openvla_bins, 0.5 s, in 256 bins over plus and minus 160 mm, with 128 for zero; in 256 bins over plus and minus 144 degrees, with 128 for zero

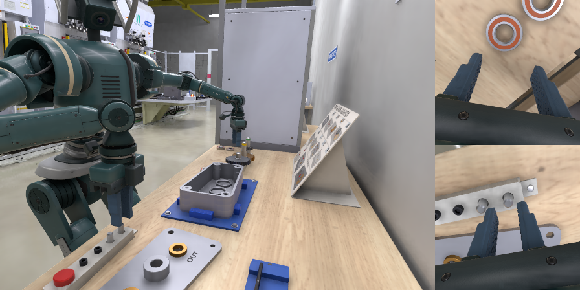R -197 146 539, -3 97 23, 29 -21 93, 24. L 95 -12 1324, -3 97 23, -20 -23 95, 60. Base. Camera 338, 3 -97 -24

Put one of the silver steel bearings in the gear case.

128 128 128 128 128 128 56 107 141 118 128 132 129 138 128 128 128
